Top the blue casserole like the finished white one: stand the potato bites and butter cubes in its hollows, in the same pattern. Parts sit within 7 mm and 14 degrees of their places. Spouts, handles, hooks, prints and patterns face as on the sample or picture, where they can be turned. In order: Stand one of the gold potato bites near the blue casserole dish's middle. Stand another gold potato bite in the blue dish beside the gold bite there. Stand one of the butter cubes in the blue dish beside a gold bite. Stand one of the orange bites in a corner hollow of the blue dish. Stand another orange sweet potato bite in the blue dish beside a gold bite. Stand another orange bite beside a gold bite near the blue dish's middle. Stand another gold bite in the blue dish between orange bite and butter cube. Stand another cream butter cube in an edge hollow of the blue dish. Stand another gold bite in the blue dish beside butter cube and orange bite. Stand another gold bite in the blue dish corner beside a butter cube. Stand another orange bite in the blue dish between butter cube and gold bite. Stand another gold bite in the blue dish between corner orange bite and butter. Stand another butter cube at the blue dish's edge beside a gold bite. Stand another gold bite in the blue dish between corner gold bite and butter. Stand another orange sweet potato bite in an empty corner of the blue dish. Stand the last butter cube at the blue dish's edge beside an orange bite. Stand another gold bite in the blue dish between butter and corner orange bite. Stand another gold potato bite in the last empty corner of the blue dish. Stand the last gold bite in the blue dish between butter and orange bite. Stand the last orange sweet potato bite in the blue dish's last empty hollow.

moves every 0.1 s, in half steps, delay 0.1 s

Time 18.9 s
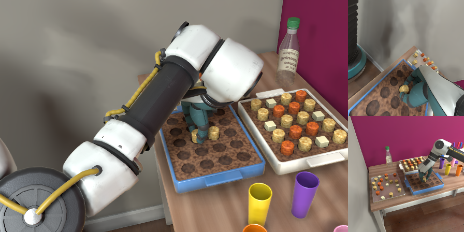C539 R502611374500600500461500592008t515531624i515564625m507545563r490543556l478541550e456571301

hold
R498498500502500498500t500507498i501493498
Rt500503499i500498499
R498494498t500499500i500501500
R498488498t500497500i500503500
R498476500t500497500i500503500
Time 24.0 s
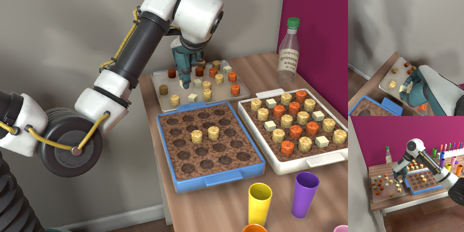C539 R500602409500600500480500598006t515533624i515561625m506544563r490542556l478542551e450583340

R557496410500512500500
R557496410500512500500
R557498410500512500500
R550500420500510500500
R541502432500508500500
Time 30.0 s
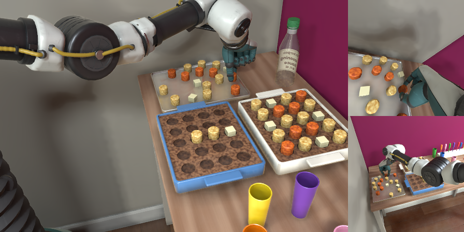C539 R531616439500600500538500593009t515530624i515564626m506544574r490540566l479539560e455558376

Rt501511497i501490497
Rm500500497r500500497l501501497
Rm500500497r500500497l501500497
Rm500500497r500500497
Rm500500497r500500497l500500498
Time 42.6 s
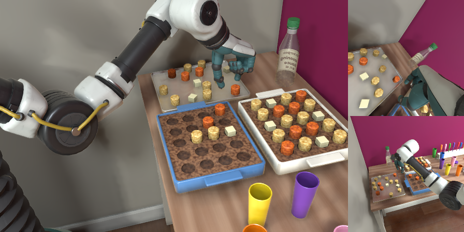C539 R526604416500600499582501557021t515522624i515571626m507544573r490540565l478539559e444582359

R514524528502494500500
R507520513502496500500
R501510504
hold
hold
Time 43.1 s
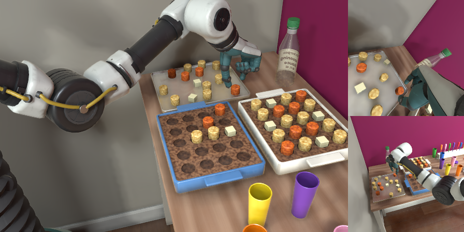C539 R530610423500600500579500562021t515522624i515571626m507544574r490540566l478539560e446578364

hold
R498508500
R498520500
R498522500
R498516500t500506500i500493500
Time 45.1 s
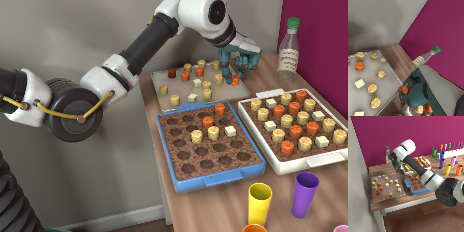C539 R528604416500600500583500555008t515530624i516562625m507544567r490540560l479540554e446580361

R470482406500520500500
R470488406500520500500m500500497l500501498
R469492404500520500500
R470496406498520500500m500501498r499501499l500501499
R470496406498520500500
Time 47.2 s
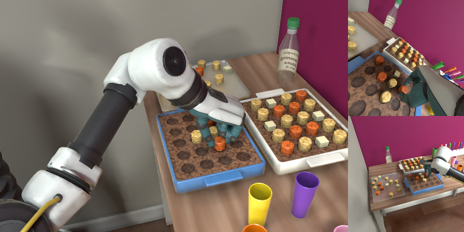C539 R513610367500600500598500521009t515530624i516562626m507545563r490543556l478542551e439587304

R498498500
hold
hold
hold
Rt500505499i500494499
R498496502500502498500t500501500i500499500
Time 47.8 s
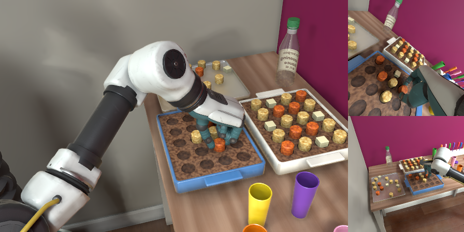C539 R513610367500600500598500521009t515530624i516562626m507545563r490543556l478542551e438587304

R498494502t500498500i500502500
R498488500t500496500i500504500
R498476500t500495500i500506500m500500502r500499502l500499501
R499464504t500499500i500502500m500499505
R500464529t500496500i500505500m500498507r500498506l501498505
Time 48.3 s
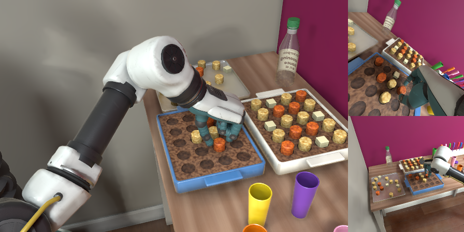C539 R514606367500600500598500520016t515525624i516568626m507545565r490542557l478541551e440587305

R504470556m499499507r500499504l501499504
R508480584500502500500m499500506r500497504
R509488600500504500500r500498504l500500502
R509494610i499500499
R509496610500504498500m500500501l500500502
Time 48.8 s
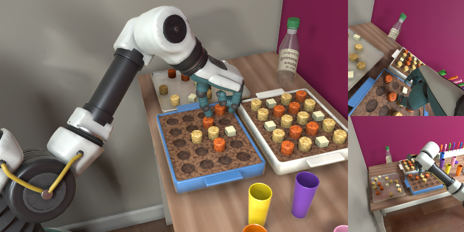C539 R516603386500600500598500518021t515522624i516572626m506544573r490539563l478540556e438592331

R509496609m500500501r500501502
R508498607500502500500l500500502
R508500607500502500500
R510504606500504498500l501500501
R511508608l501500501
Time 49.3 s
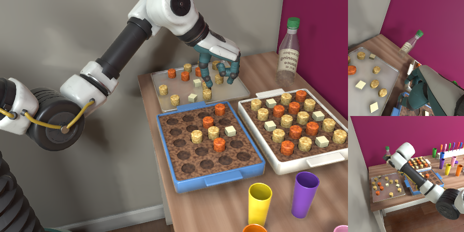C539 R519603414500600500599500516021t515522624i515572625m506544574r490540566l478540559e436586363

R510512604502504498500
R506516585
R505520562
R502522538
R500518518500502500500
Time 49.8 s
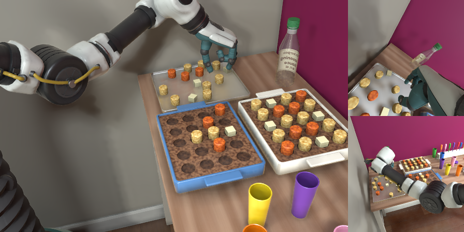C539 R521608436500600500599500514021t515522624i515572625m506544574r490540566l479540559e436573380

R499510506
hold
hold
hold
R496510499502500500500
R496524499502498500500
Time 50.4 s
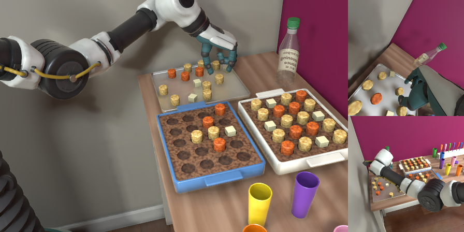C539 R522610438500600500599500513021t515522624i515572625m506544574r490540566l479540559e437572382

R498526498
R498518498t500506500i500495500
R498508498t500512500i500489500
R498506498
R498500500t500503499i500498499
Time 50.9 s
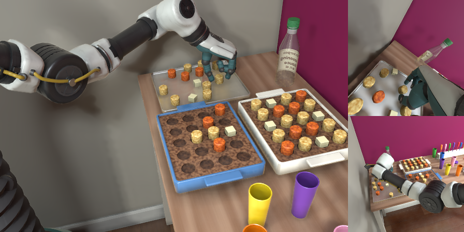C539 R521616438500600500599500514010t515529625i515565625m506544574r490540566l479540559e436573381

Rt501506498i501495498m500500498r500500498l500500499
Rt501510496i502491497m500500497r500500497l500500497
Rt501510497
Rm500500497r500500497
R498490498m500500497r500500497l501501498
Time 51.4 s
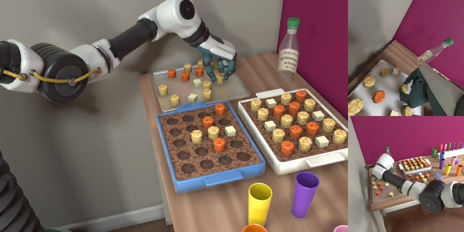C539 R521617438500600500599500514008t515531624i516564625m506544571r490540563l479540557e436573381

R496478499m500500497l501501498
R498460498500504500500m500500497r500500497l501501498
R497442495500506500500m500500497l500500498
R496438472500516500500m500500497r500501497l500500498
R493448440500528500500
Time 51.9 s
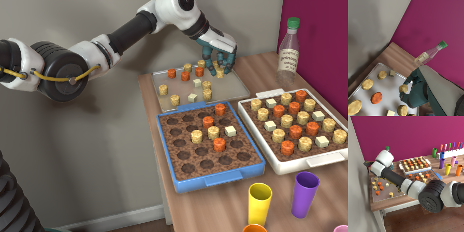C539 R521610437500600500599500512008t515531624i516564625m506544567r490540560l479541554e437572381

R494462413498536500500m500500497r500501498l500501498
R493474399498538500500
R492484397498538500500
R492490395500540500500m500501499r499501499
R492492395500540500500
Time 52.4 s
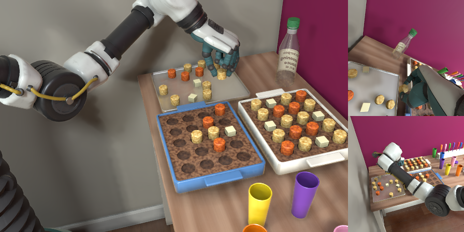C539 R520601414500600500598500479008t515531624i516564625m506544563r491541557l478542551e436581371

R492496395498540500500
R494500405498536500500
R495504421498530500500
R494506444498522500500
R494508464498514500500
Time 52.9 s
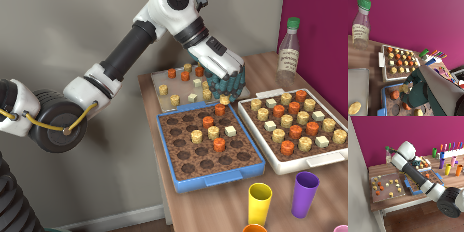C539 R519602392500600501588500452008t515531624i516564625m506545562r490542556l478542551e437586360

R496506482500508500500
hold
hold
hold
R496512499498500500500
R495526497
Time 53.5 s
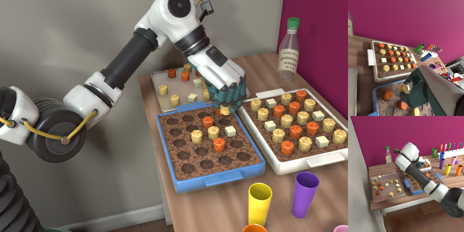C539 R518604387500600500584500446008t515531624i516564625m506545562r490542556l478542551e437588357

R496532499
R498522500
R496514501
R496508499
Rt502509498r500501499
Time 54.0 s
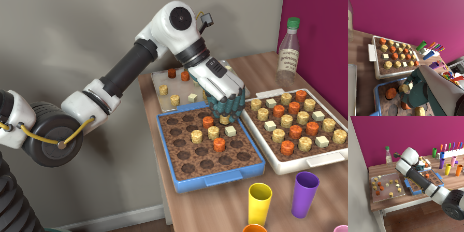C539 R518610387500600499584500446008t515531624i516564625m506545562r490542556l478542551e435589356

R498498500
hold
hold
hold
R498498498t500504499i500495499
R498498498502500500500t499500500i500499500
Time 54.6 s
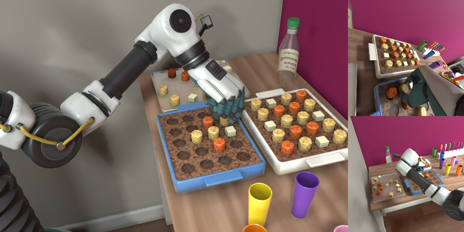C539 R518611387500600499584500446008t516531624i516564625m506545562r490543556l478542551e435589356

R498494500t500498500i500502500
R498490500t500497500i500503500
R498476500
R497464503t500497500m500500501r500500501
R493460516500492500500t500497500m500499505r500497503l500498504
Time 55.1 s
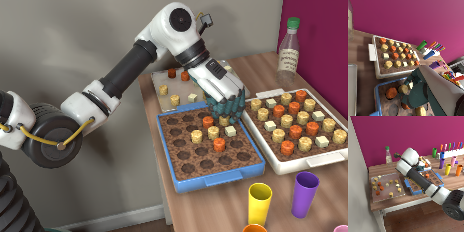C539 R518609387500600500584500446013t516528624i516567625m506545562r490543556l478542551e436589356

R489464533500482500500i500501500m500498507r500498506l500499503
R485474554500474500500m500498508r500499504l500498506
R480484570500468500500t499499500m500498504r500500503
R478492578500466500500m500500502r500500502l501499504
R478494578500466500500i499500500m500501503r500500502
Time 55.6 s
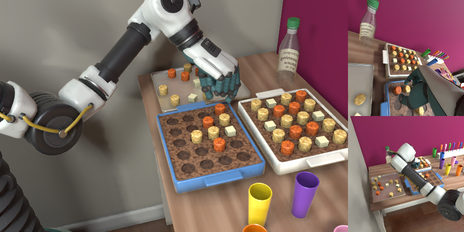C539 R515602399499600500593501463015t515525624i516569625m506542571r490540562l478539557e433587365

R478498578500464500500t500499500r500500502l501500502
R480500578502464500500r500500502
R480500580502464500500r500500502
R478504578502464498500r500500502
R478510578502464498500
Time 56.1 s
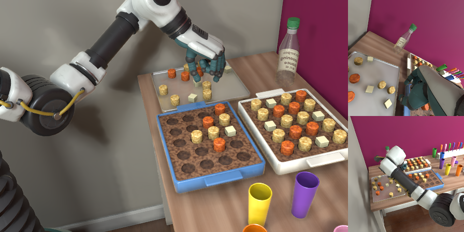C539 R510603420499600500600501495017t515525624i515569625m506543573r490540565l479539560e427584375

R479514574500466500500
R482518561500472500500
R487522544502478500500
R493518524502484500500
R494514511502488500500
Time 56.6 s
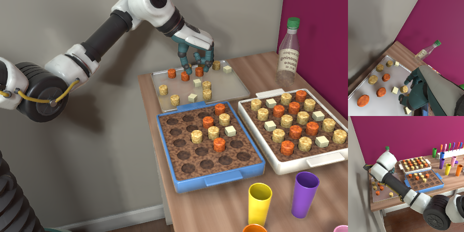C539 R506608435500600500598500519017t515525624i515569625m506543573r490540566l479539560e425581379

hold
hold
hold
R500514498500502500500
R500530500
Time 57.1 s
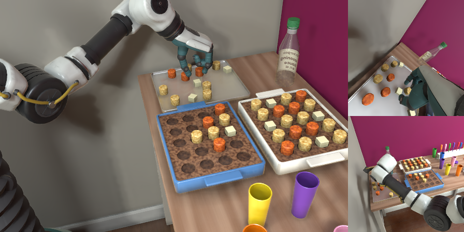C539 R506610436500600501597500524017t515525624i515569625m506543573r490540566l479539560e424582378

R498532498498502500500
R498522500t500505500i500495500
R498514498t500511500i501489500
R498506498t500511500
R498500498t500503499i500497499l500500499
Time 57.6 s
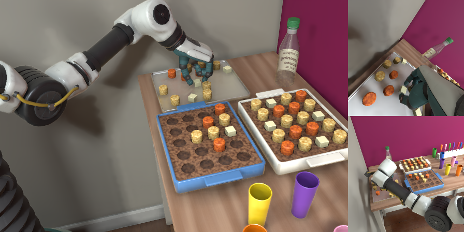C539 R506617436500600500597501523007t515531624i515562625m506543574r490540566l479539560e424583377

R498498500t501506498i501494498m500500498r500500498l500500498
Rt501509497i501490497m500500497r500500497l501500497
hold
Rt501510497i502490497m500500497r500500497l501501497
R498490500t501511497m500500497r500500497
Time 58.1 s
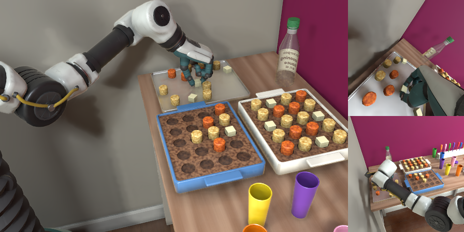C539 R506617436500600500597500523005t515532624i516560625m506543571r490540563l479539557e424583377

R498480500500498498500m500500497l500500498
R496462499m500500497r500500497l500500498
R494444493
R492436471m500500497r500501497l500501498
R486444433500502500500
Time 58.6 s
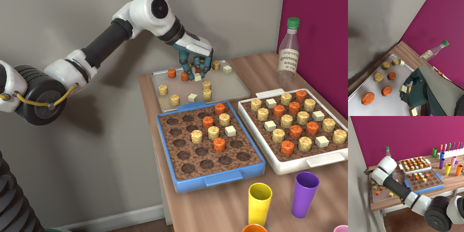C539 R506611436500600500597500523005t515532624i516560625m507544567r490540559l479540554e424582378

R481460402m500500497l500501498
R481474390500502500500m500501498r499501498
R480486388
R478494388500502500500
R480498396t502511497m500501499r500502499l500501499
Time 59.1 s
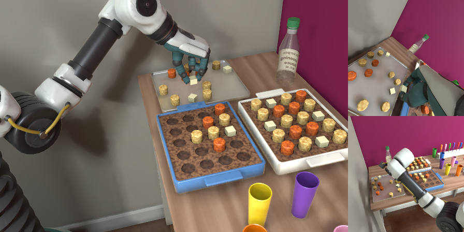C539 R502602413501600500598499522005t515532624i516561625m507544563r490541556l478541551e422591365

R482502416
R487504439
R492508461
R494506481
R497502495498502500500
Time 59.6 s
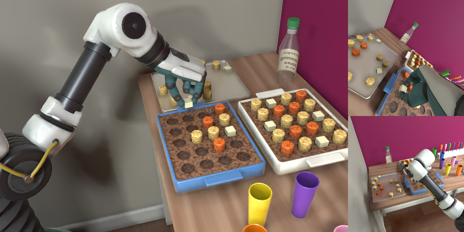C539 R499604393501600500598499522006t516533624i516561625m507545563r490543555l478542551e422598345

hold
hold
hold
R498510498500502500500
R497524497502504502500
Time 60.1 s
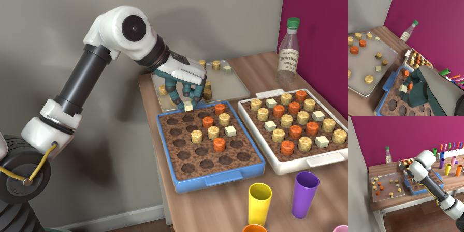C539 R499604392501600500598499521006t516533624i516561625m507545563r490543555l478542551e421598345

R497528497
R498522498
R498514500
R496508501
hold
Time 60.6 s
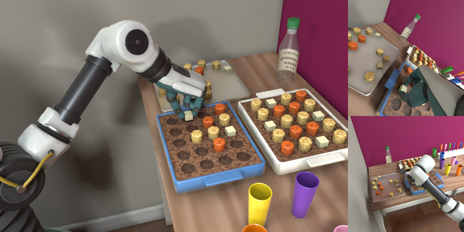C539 R499611392500600501598500519006t516533624i516561625m507545563r490543555l478542551e419599342

hold
hold
Rt500505499i500495499
R500496500t500501500i500499500
R500494500t500498500i500502500
R498488500t500496500i500504500
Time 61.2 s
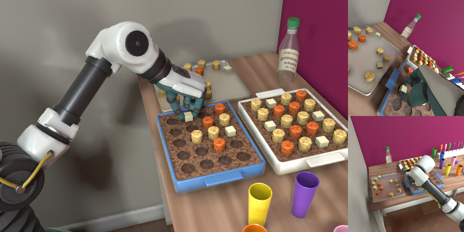C539 R499611392500600501598500519007t515532624i516562626m507545562r490543555l478542551e419599342

R498476500
R499464504m500500501
R501460522498494498500i500502500m500499505r500499502l500499501
R506464548500486500500t500496500i500504500m500499506r500498506l501498505
R510476576507480503500m500500505r500498505l501497505
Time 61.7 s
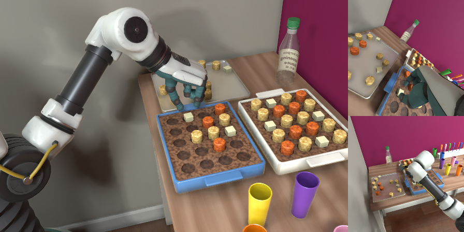C539 R499605395500600500598500522012t515528624i516566626m507544565r490542557l478541551e421598346

R516486593515474503500i499502500m500501504r500498507l501498506
R517492601518472506500m500500502
R519494600518472506500m500500502r500500504l500501503
R518496603520472508500m499500502r500500502l500500502
R518500603518472508500
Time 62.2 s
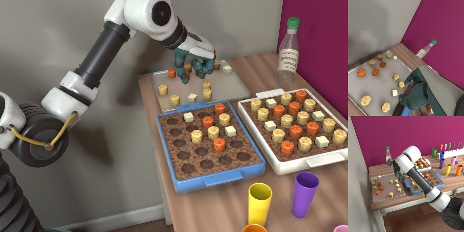C539 R504602420494599512590501544017t515525624i515569626m507545570r490540565l479539558e428592359

R518502603511472506500m500500502
R518504605506472501500
R517508607502472500500m500500502
R515512601502474498500
R512516585502478498500m500499501
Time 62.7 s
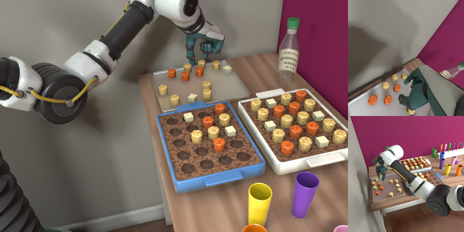C539 R509604447486598515576501565017t515524624i515569626m506544573r490540566l478539559e436579374

R509520561502482498500m500499501
R506520538502488500500
R502518518502492500500
R499510506
hold
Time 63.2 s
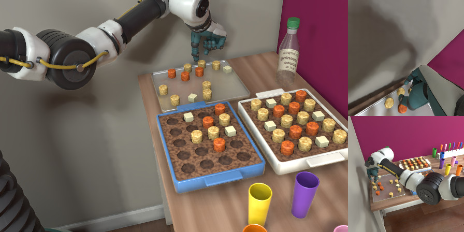C539 R511610459484598514567500574017t515524624i515569626m506543574r490540566l479539559e441567383

hold
hold
hold
R498510498
R498522498498500500500
R498524498
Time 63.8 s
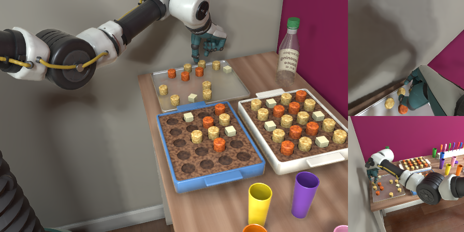C539 R511613459484598514567500574017t515524624i515569626m506543574r490540566l479539559e441567383

R498514500t500505500i500494500
R498508498t500510500
R498504498t500504500i501494500
R498500498t500504500i501494500
Rt500501499i501494498
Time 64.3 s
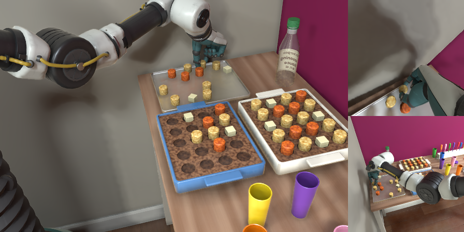C539 R511616459484598514567500574010t515530624i515565626m506543574r490540566l479539559e442567383

Rt501507498i501491497m500500498r500500498l500501498
Rt501511497i501489496m500500497r500500497l501500497
Rm500500497l501501497
R496492499t501511497m500500497r500500497l501501497
R496480499m500500497r500500497
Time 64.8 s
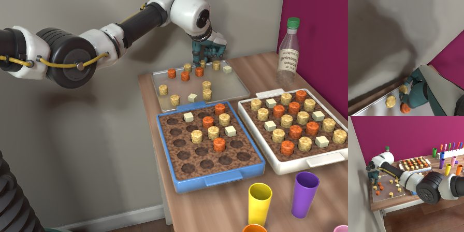C539 R511616459484598514567500574008t515530624i515562625m506544571r490540563l479540556e442566383

R497462497m500500497l500500498
R498444490m500500497r500500497l500500498
R501444465500498498500
R505452429500496500500m500500497r500501497l500501498
R512466401500494500500
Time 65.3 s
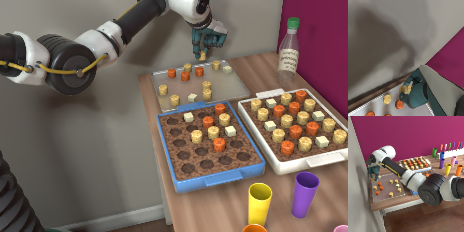C539 R511606454485598513567500575008t515530624i515562625m506544567r490540559l479540553e441569381

R514476391500494500500m500500497l500501498
R511484389500494500500r500501499
R511488389500494502500
R512490391500494502500m500501498r499501499
R514494391500494500500
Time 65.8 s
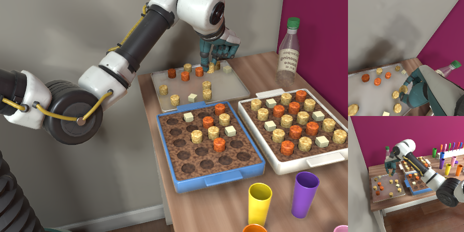C539 R515601426484598513563500578008t515530624i515562625m507544564r490542557l478541551e446580360

R513496389500494500500
R513496389500494500500r500501499
R511496389500494500500
R511496389498494502500
R514496391500494502500
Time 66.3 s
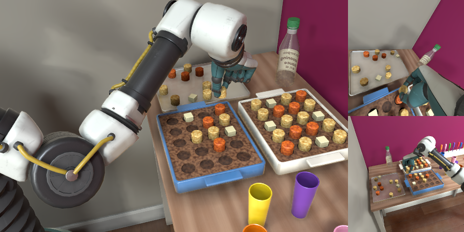C539 R519601398484598512559499581009t515530624i515562625m507545562r490542556l478541551e453582328

R514498391500494500500
R511500399500496500500
R507500419500496500500
R506502441
R502506463
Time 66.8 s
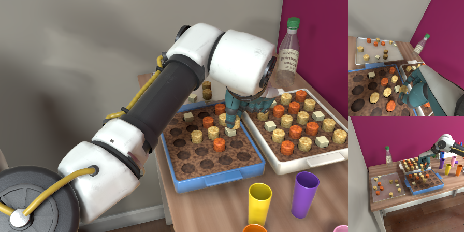C539 R522602373483598511555500583009t515530624i515562625m507545562r490543556l478541551e457566295

R502506479
hold
R498498498
hold
hold
R498510500500498500500
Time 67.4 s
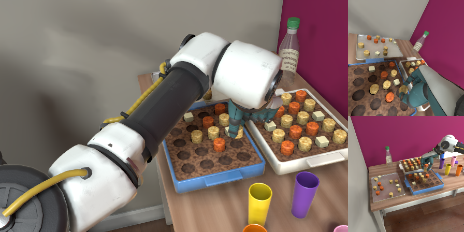C539 R522603369483598511555500584009t515530624i515562625m507545562r490543556l478541551e458560290

R500522500
R498526500
R498520500
R496514499
R498506498500500500500
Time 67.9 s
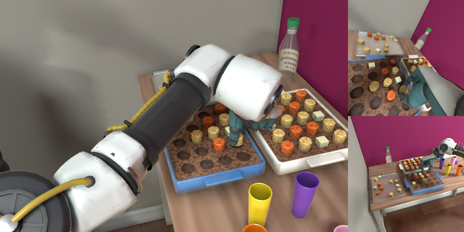C539 R523609369483598511554500584009t515530624i515562625m507545562r490543556l478541551e456564292

R498500498
R498498500
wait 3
Rt501506499i501495499
Rt500501500i500499500
R498494500t500498500i500502500
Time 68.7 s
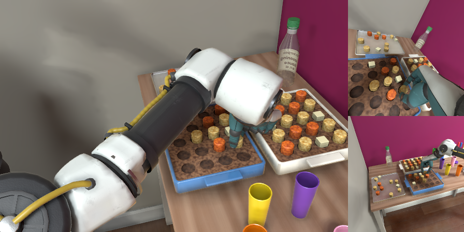C539 R523610369483598511554500584009t515530624i515563625m507545562r490543556l478541551e456565292

R498488500t500496500i500504500
R498476500t500496500
R495466505i500503500m500500501r500500501
R489464527500502500500i500502500m500499505r500497503l501498503
R482468551500504500500i500502500m500498507r500498506l500498505
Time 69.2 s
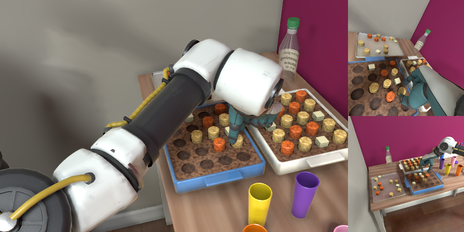C539 R523606370483598511554500584016t515525624i515567625m507545563r490542556l478541551e457563292

R478478578500504500500m500498508r500499504l500499504
R475488593500504500500m500500503r500500503l500500502
R471492602500506500500m500500502r500500502l501500502
R471494602500506500500m500500502r500500502
R470496600500506500500r500500502
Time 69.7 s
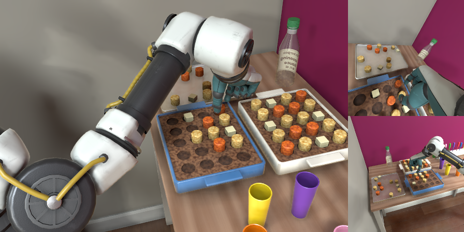C539 R517602391483598512558500581016t515525624i515569626m507543570r490540562l479539556e454578312

R470496600m500500502r500500502l500500502
R470496598500504498500m500501502r500500502
R470496600500506498500r500500502l500500502
R470498600500506500500
R472500600500504500500r500500501
